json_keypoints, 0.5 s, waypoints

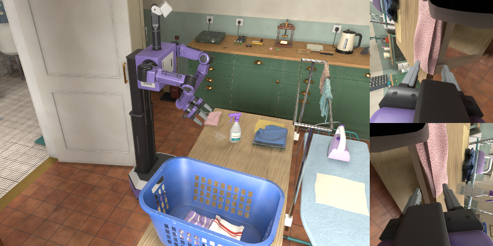R 398 5 812, 82 0 -57, 57 0 82, 56. L 397 141 812, 82 0 -57, -57 0 -82, 57. Base. Camera 949 -1912 2032, -29 80 -53, 94 34 -1
{"right": {"points": [299.8, 5.4, 880.3, 376.4, 5.0, 780.3, 420.0, 4.8, 842.7]}, "left": {"points": [298.6, 141.6, 880.0, 375.4, 141.6, 780.2, 419.2, 141.4, 843.5]}, "base": [0.0, 0.0, 0.000]}

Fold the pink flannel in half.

{"right": {"points": [320.7, 4.5, 858.5, 396.8, 4.1, 757.6, 441.8, 4.0, 822.6]}, "left": {"points": [318.4, 139.0, 858.9, 395.1, 138.9, 758.8, 439.0, 138.7, 822.1]}, "base": [0.0, 0.0, 0.001]}
